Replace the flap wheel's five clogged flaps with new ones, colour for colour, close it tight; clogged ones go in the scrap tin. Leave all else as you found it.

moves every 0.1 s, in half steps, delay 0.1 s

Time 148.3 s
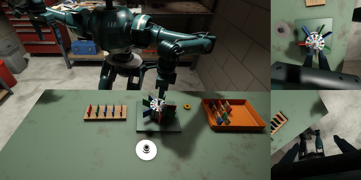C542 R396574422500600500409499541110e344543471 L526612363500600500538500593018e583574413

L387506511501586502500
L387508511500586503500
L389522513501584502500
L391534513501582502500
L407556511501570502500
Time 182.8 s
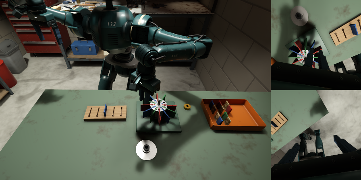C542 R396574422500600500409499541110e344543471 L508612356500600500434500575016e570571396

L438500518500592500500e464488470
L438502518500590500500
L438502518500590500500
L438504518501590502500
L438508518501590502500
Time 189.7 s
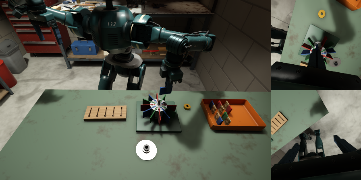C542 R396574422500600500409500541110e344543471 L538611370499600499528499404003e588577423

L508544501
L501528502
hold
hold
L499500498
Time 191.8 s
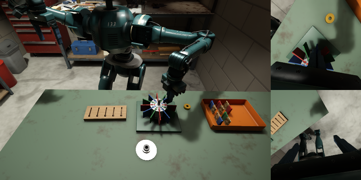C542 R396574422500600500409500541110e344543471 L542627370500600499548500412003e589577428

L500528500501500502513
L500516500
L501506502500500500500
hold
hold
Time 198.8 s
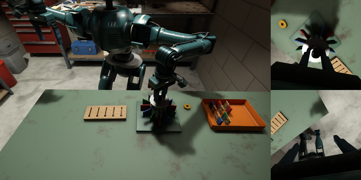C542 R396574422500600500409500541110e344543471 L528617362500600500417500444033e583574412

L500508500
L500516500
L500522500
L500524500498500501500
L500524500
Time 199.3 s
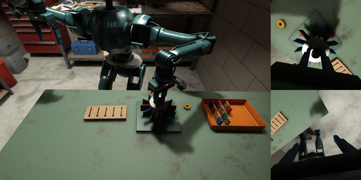C542 R396574422500600500409500541110e344543471 L528621362500600500417499444033e583575413

L500520500500500500516
L498510501
L498502501
hold
hold
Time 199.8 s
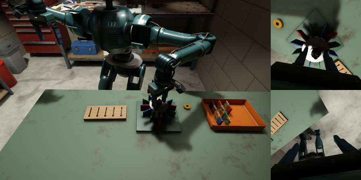C542 R396574422500600500409500541110e344543471 L528625362499600499417499444049e583575413

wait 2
L500490500
L500476500
L500454500
L507440502
L540446512500494500500
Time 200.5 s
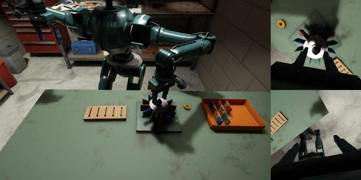C542 R396574422500600500409500541110e344543471 L528618362499600499417499444049e583575413

L578460523500486500500
L603480532500482500500
L610496534500482500500e529530586
L610514534502482499500
L603530532502482499500e518516582
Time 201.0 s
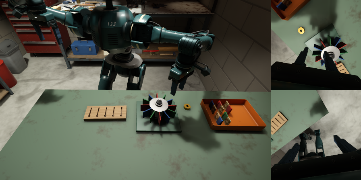C542 R396574422500600500409500541110e344542471 L551611370499600499425498433049e589578428

L590552529502484499500e514494580
L573570522500486500500e509486571
L548586513e504492548
L526592508500496500500e502502529
L510574503
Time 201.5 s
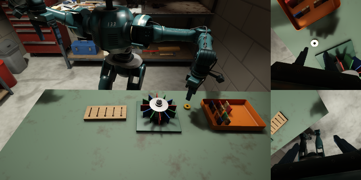C542 R396574422500600500409500541110e344543471 L570629376499600500434499425049e592579447

L502550503
L498526501
hold
hold
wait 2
L500508500
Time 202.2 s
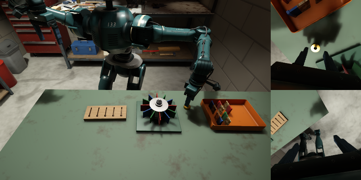C542 R396574422500600500409500541110e344543471 L571638376499600500434499425049e592579448

L498520501
L500536503
L500544503
L500538503
L500526500500500500471
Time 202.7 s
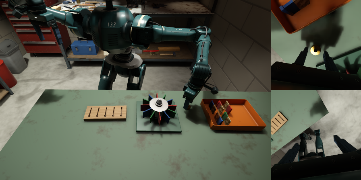C542 R396574422500600500409500541110e344543471 L571645377499600500434499425049e592578448

L500514500e500504500
Le500510503
hold
hold
hold
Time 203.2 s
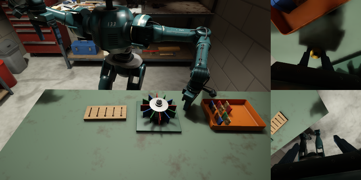C542 R396574422500600500409500541110e344543471 L571648377499600500434499425033e592580448

hold
L500496500
L500492500
L500482500
L500470500
L500446500
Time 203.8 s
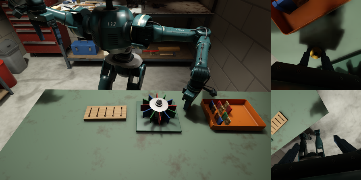C542 R396574422500600500409500541110e344543471 L571647377499600500434499425033e592579448

L500424500
L496404498500496500500
L486394495500488500500e499504486
L465394487502472499500
L441406480502456499500
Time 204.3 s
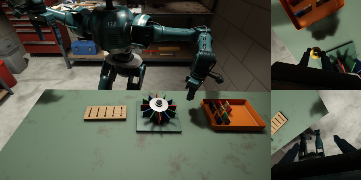C542 R396574422500600500409499541110e344542471 L569625376499600499437499422033e592579448

L414440470502436499500e493476425
L393472463499418498500e486480413
L384496461500412500500
L388506463498416501500
L415512472498434501500
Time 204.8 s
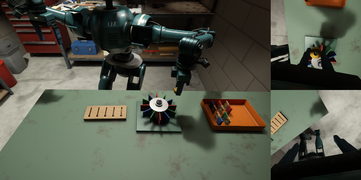C542 R396574422500600500409499541110e344543471 L546612368500600500493500400033e589575427

L447516483498456501500
L477512493500478500500
L493504498
hold
hold
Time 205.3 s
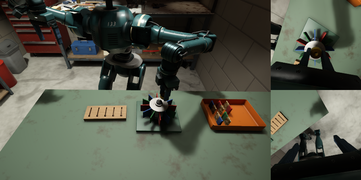C542 R396574422500600500409500541110e344542471 L533614364500600500528500404033e585574416

L488500497
L475500491
L475502491
L484502495
L492504499
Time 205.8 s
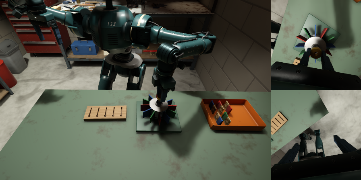C542 R396574422500600500409500541110e344542471 L529615362500600500528500404033e583574413

L497506500
L500510500
L501512502
L501514502
L500514500
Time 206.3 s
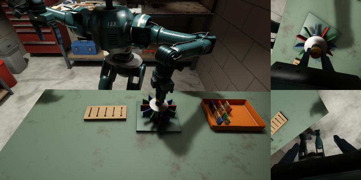C542 R396574422500600500409500541110e344542471 L528617362500600500527500404033e583574412

hold
hold
hold
L500504500500524500500
L500504500500550500500
L500504500500560500500
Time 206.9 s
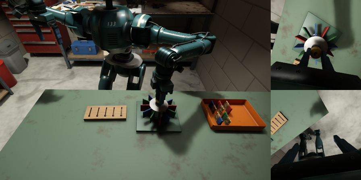C542 R396574422500600500409500541110e344542471 L528618362500600499521499402033e583574413

L502504499500566500500
L502504499500584500500
L502504499500604500500
L502504499500614500500
L502504499500614500500
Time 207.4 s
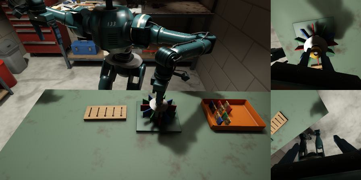C542 R396574422500600500409500541110e344542471 L528618362500600499452499412033e583574413

L502504499500616500500
L502504499500616500500
L502504499500616500500
L502504499500616500500
L502504499500616500500
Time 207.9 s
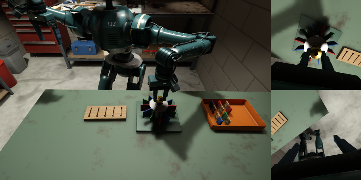C542 R396574422500600500409500541110e344542471 L528618362499600499400499497033e583574413

L502504499500616500500
L502504499500616500500
L502504499500616500500
L502504499499616498500
L502504499499614498500
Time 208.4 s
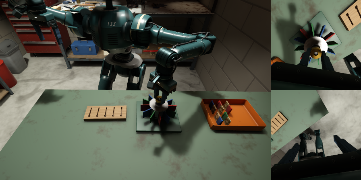C542 R396574422500600500409500541110e344542471 L528618362499600500448500586033e583574413

L502504499500614500500
L502504499500616500500
L502504499499616498500
L500504500500616500500
L500504500500616500500
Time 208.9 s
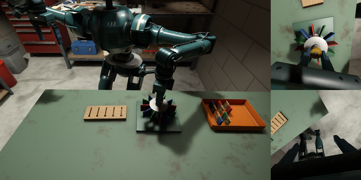C542 R396574422500600500409500541110e344542471 L528618362500600500548500588033e583574413

L500504500500616500500
L500504500500616500500
L500504500498616501500
L500504500498616501500
L500504500500608500500
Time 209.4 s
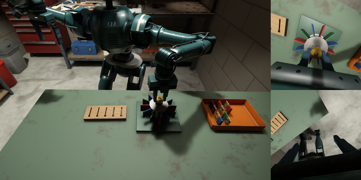C542 R396574422500600500409500541110e344542471 L528619362500600500600500502033e583575413

L500504500500570500500
L500504500500528500500
hold
hold
L500504500500500500511
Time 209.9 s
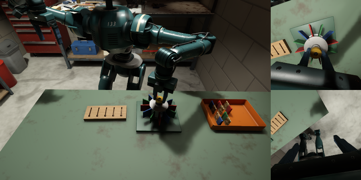C542 R396574422500600500409500541110e344542471 L528619362500600500588500452033e583575412

hold
hold
hold
L500500500500492500500
L500500500500454500500
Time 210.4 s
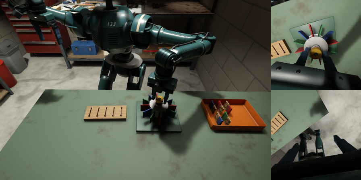C542 R396574422500600500409500541110e344542471 L528619362500600500588500452044e583575413

L500498500498412501500
L500498500498390501500
L500500500500384500500
L500500500500384500500
L500500500500386500500
